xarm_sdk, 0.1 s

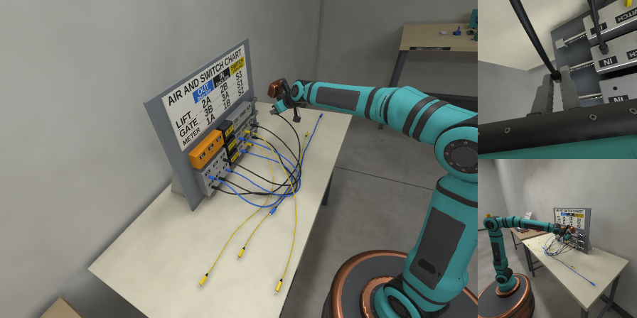R 648 -531 196, 64 -40 -66, 52 85 -1, 13. Camera 409 413 756, 34 -68 -65, -93 -34 -13
arm.set_servo_cartesian([647.6, -531.4, 195.7, -179.3, 49.0, 149.0])
arm.set_gripper_position(104)

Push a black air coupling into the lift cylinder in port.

arm.set_servo_cartesian([669.6, -490.5, 221.0, -180.1, 49.0, 163.5])
arm.set_gripper_position(0)
